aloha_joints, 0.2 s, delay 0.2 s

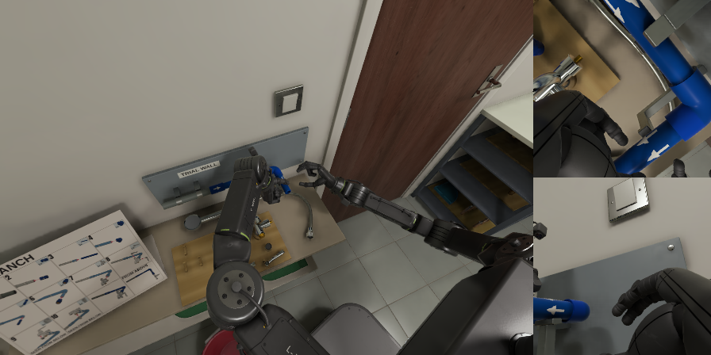R joints 17 28 -26 95 7 8 68, 606 -114 145, 58 78 -23, 62 -25 74, 36, tips 12 15 104, 20 64 105, 6 63 105, -9 34 55, -18 33 50. L joints 97 17 -101 64 -61 70 -61, 593 -20 179, -16 -85 -50, -13 -48 87, 18, tips 13 -18 104, 13 -60 105, 5 -36 62, -8 -34 55, -18 -33 50. Torso joints 688. Base. Camera 272 270 826, 48 -34 -81, -60 -80 -2
[1.684, 0.301, -1.767, 1.118, -1.068, 1.230, -1.063, 0.22, 0.013, -0.018, 0.104, 0.013, -0.060, 0.105, 0.005, -0.036, 0.062, -0.008, -0.034, 0.055, -0.018, -0.033, 0.050, 0.299, 0.495, -0.454, 1.658, 0.114, 0.143, 1.183, 0.44, 0.012, 0.015, 0.104, 0.020, 0.064, 0.105, 0.006, 0.063, 0.105, -0.009, 0.034, 0.055, -0.018, 0.033, 0.050, 0.688, 0.000, 0.000, 0.000]

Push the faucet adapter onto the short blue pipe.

[1.648, 0.363, -1.720, 1.082, -0.960, 1.280, -1.013, 0.35, 0.013, -0.011, 0.104, 0.013, -0.067, 0.105, 0.005, -0.036, 0.062, -0.008, -0.034, 0.055, -0.018, -0.033, 0.049, 0.300, 0.495, -0.455, 1.658, 0.114, 0.143, 1.183, 0.45, 0.012, 0.014, 0.104, 0.020, 0.063, 0.105, 0.006, 0.063, 0.105, -0.009, 0.034, 0.055, -0.018, 0.033, 0.050, 0.688, 0.000, 0.000, 0.000]
